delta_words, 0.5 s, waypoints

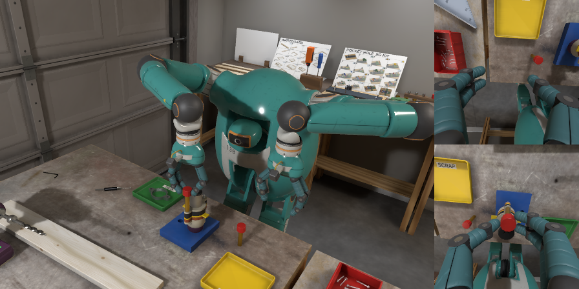R -55 534 773, 0 100 0, -89 0 45, 22, tips 0 -19 144, 12 20 146, -12 20 146. L 181 519 709, 0 100 0, -82 0 57, 68, tips 0 44 145, 12 -42 146, -12 -42 146. Base. Camera 721, 2 45 89, 100 -4 0

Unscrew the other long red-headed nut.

R left 1 near 1 cw 22 close 22t500521491i500482494m500481493 L right 0 open 1t500500500i500500500m500500500 B500500500
